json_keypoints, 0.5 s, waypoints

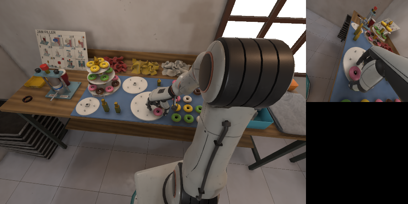R 500 -6 46, 1 -2 -100, 61 79 -1, 49, tips 21 17 177, 22 115 179, 9 61 104, -14 57 92, -31 56 84. Base. Camera 16 138 726, 63 -15 -76, -23 -97 0
{"arm": {"points": [498.7, -3.2, 166.4, 478.4, -33.0, 46.8, 521.0, 21.8, 46.0], "thumb": [21.0, 17.3, 176.9], "index": [21.5, 114.6, 178.5], "middle": [9.1, 61.2, 104.1], "ring": [-13.6, 57.5, 92.4], "little": [-30.8, 55.7, 83.6]}, "base": [0.0, 0.0, 0.000]}

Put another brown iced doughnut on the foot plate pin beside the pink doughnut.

{"arm": {"points": [498.2, -3.7, 179.1, 475.7, -36.5, 59.6, 522.8, 24.2, 58.7], "thumb": [21.1, 12.8, 176.9], "index": [20.8, 120.2, 178.4], "middle": [9.1, 61.3, 105.2], "ring": [-13.6, 57.4, 93.7], "little": [-30.5, 55.8, 83.9]}, "base": [0.0, 0.2, 0.000]}
